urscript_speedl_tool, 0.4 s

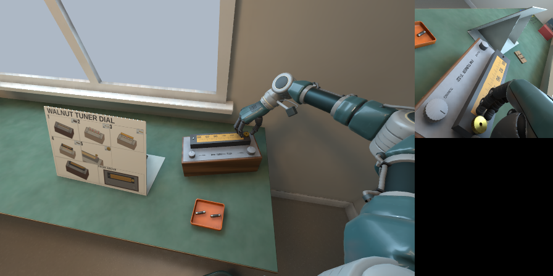R 162 478 475, 0 100 0, -99 0 -11, 29, tips 14 25 124, 24 69 125, 6 69 125, -10 40 66, -21 39 59. Base. Camera 1432, 0 73 68, 100 0 0

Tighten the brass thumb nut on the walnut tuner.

speedl(in_tool([-0.003, 0.002, 0.002, 0.00, 0.00, -2.07]), a=5)
rq_move(190)
set_thumb([0.003, 0.007, 0.000])
set_index([0.000, -0.012, 0.000])
set_middle([0.000, -0.010, 0.000])
set_ring([0.000, 0.000, 0.000])
set_little([0.000, 0.000, 0.000])
set_base([0.000, 0.000, 0.000])
